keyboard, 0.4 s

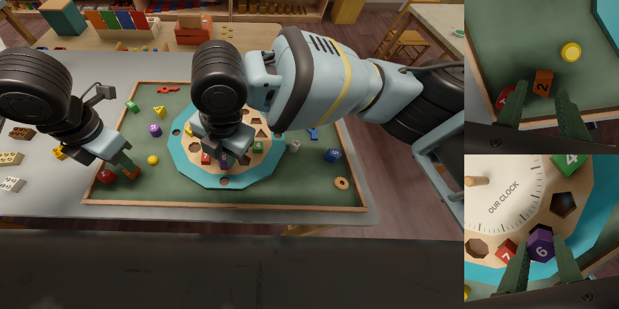R -18 358 198, 0 100 1, 85 1 -52, 29. L -249 359 184, 0 100 0, 91 0 -41, 35. Base. Head 1 60. Camera 422, 0 87 50, 100 0 0

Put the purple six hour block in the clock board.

R> d1 f4 w1 x6 L> f6 s1
